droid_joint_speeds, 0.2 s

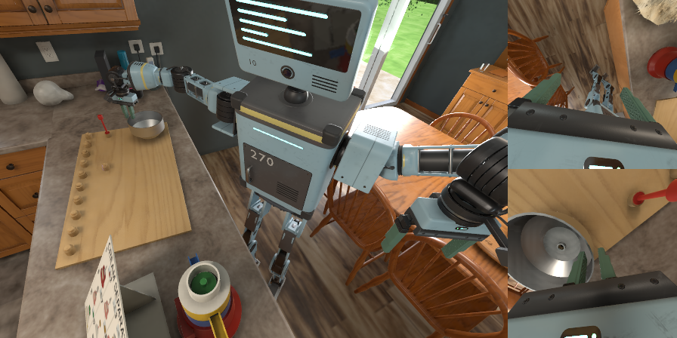R joints 105 110 -97 53 -91 87 -81, 71 -848 113, 1 0 -100, 41 -91 1, 22. L joints 16 116 22 115 128 -104 63, 271 403 388, 0 0 -100, 49 -87 0, 110. Torso joints 514. Base. Camera 649 237 797, -63 -36 -69, -54 84 6

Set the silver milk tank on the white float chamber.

[0.11, -0.01, -0.29, -0.03, 0.08, -0.17, -0.01, 0.80, -0.01, 0.00, 0.00, 0.00, 0.00, 0.01, 0.00, 0.00, 0.002, 0.000, 0.000, 0.00]
